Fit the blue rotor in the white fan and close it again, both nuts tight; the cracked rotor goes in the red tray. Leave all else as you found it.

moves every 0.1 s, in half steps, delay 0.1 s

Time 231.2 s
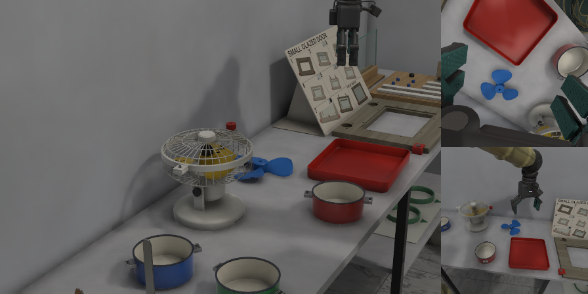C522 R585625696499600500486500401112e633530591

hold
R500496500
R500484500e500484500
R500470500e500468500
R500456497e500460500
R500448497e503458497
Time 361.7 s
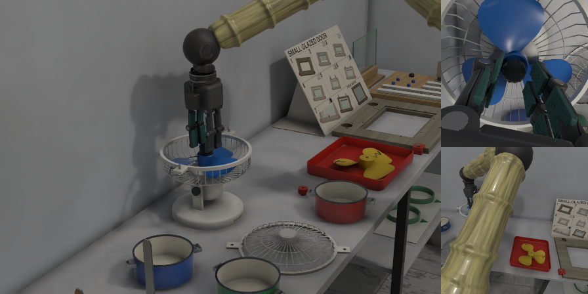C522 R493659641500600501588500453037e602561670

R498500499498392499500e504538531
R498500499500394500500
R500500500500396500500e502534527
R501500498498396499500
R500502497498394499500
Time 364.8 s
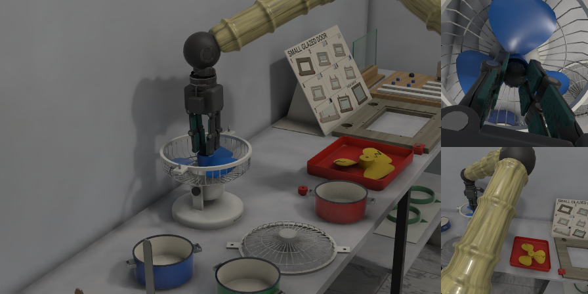C522 R493661642500600500584500446026e601563671

R498502496502610501500
R500502497503610500500e491462455
R498502499503610500500
R498502499503610500500
R498502499503612500500e489464443
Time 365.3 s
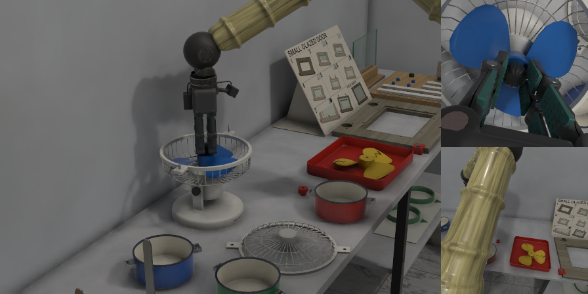C522 R493661642500600499495499400026e600552660

R498502499503612500500
R500502500503612500500
R500502500503610500500e483468434
R500502500503610500500
R500502500502610497500
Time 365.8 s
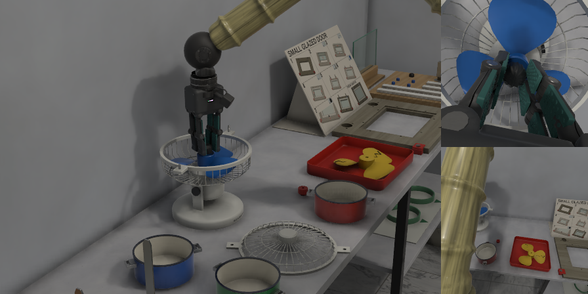C522 R492661641499600499406499465026e596541641

R500504500502610497500e479482426
R502504501502610497500
R502504501502610497500
R502504501502610497500e477492422
R502504501502610497500
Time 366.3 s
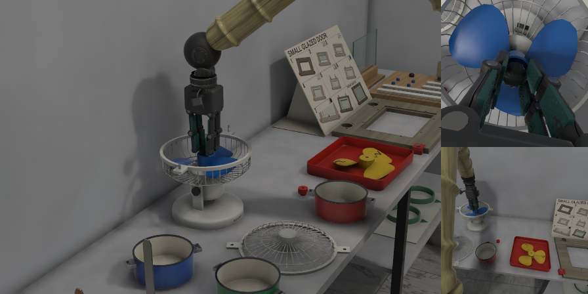C522 R492661641499600500417500556026e592537624

R503504502501608498500
R503504500501598498500e480506431
R503504500501582498500
R504504501501554498500
R503504500501522498500
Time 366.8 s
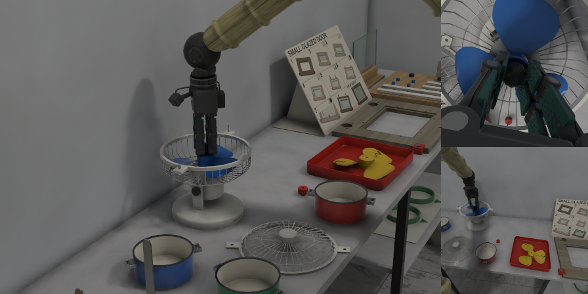C522 R492661641499600500494500600025e586538604

hold
hold
R503500500
R503498500500498497512
hold
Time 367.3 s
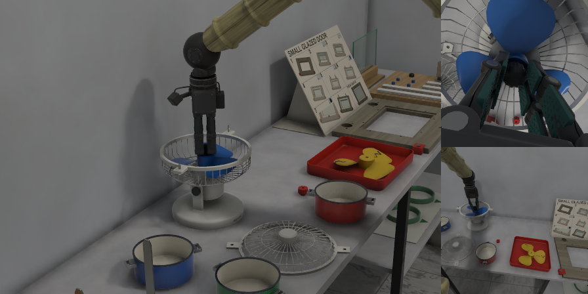C522 R492661641500600500497500600026e586538603

hold
hold
R500500497500494500500
R501498498500470500500
R500494500500442500500
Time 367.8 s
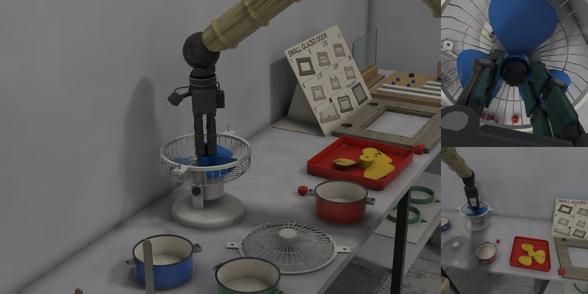C522 R492660641500600500487500599038e586537605

R500492500500416500500e519492560
R500492500500398500500e524494577
R500494500498392499500e523498578
R500496500498390499500
R498498499497390500500
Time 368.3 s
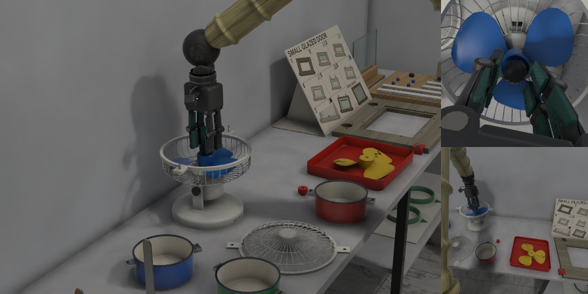C522 R492659641501600501418500557038e591536619

R500500497497390500500e520516579
R500500500498390499500
R502502501500392500500e516524573
R500500500500390500500
R500500500498390499500
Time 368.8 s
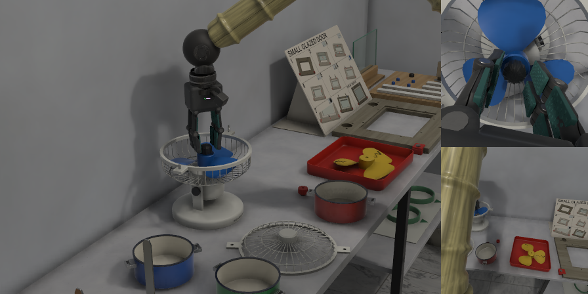C522 R492659641500600501410501457038e596541640

R500500497498390499500e513534565
R500502497498390499500
R500500500498390499500
R500500500498390499500e510538556
R500500497499390502500
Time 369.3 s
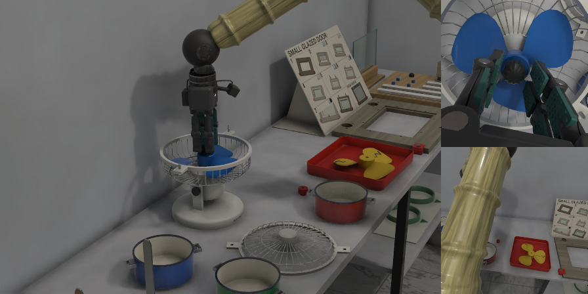C522 R492659641501600500503500400038e600552659

R500502500500390500500e509540550
R500500500500390500500
R498500499498390499500
R500500497498390499500e505538536
R501500498500390500500
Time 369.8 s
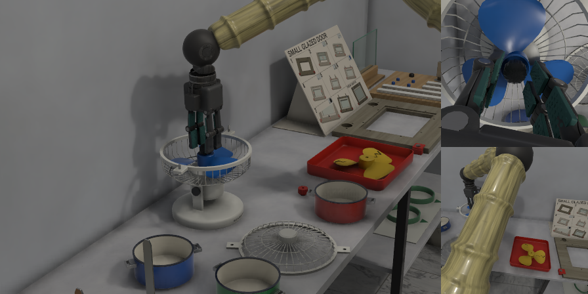C522 R492659641500600500583500444038e601560669

R500500500500394500500e504536531
R498498499498394499500
R500500500498394499500e503534525
R501500498500394500500
R501502498500394500500e501534521
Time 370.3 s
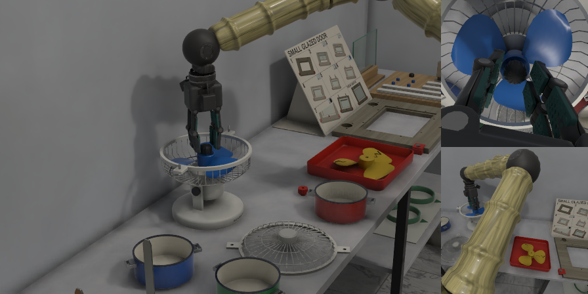C522 R492659642500600500591500541038e602569677

R501500498500394500500
R498504499498396499500e502532520
R498506499500396500500
R500508500500404500500e498532516
R501506498500418500500
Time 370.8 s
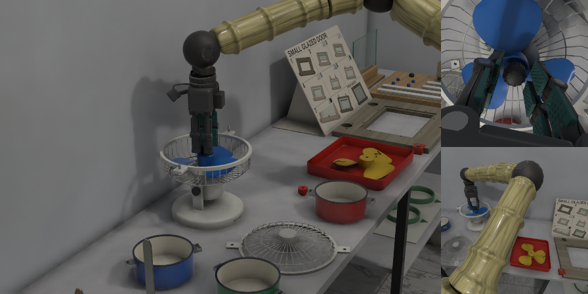C522 R492661641500600500507500600038e602579683

R500504500500446500500
R500500497500478500478
R500498497
hold
R501500498
